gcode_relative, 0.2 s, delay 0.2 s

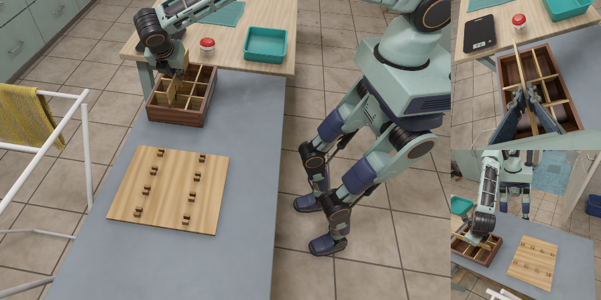R 656 -175 112, -18 -50 -84, -94 34 1, 5. Base. Camera 663 674 720, -13 -64 -76, -98 17 2

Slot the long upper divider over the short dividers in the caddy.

G91 G1 X-0.1 Y0.3 Z-5.3 A0.0 B0.0 C0.0 S0.0
